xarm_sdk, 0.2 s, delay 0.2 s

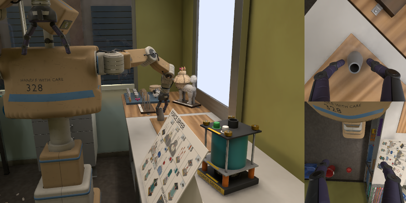R 280 46 524, 0 0 -100, 0 100 0, 126, tips 0 -74 146, 0 74 147. L -365 587 63, -14 -14 -98, -71 71 0, 55, tips 0 37 146, 0 -35 146. Base. Camera 1257 256 576, -95 16 -26, 17 99 -2
right.set_servo_cartesian([280.0, 46.0, 523.7, -179.9, 0.1, -180.0])
right.set_gripper_position(850)
right.move_thumb(0.0, -74.4, 146.1)
right.move_index(0.0, 73.6, 146.7)
left.set_servo_cartesian([-365.1, 586.8, 63.0, -179.9, -11.7, -135.0])
left.set_gripper_position(369)
left.move_thumb(0.0, 36.8, 145.7)
left.move_index(0.0, -34.7, 146.3)
base.move(0.0, 0.0, 0.0)

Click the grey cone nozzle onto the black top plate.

right.set_servo_cartesian([280.0, 46.1, 523.7, -179.9, 0.1, -180.0])
left.set_servo_cartesian([-364.8, 586.4, 35.9, -180.0, -11.8, -135.0])
left.set_gripper_position(386)
left.move_thumb(0.0, 37.6, 145.7)
left.move_index(0.0, -36.2, 146.3)
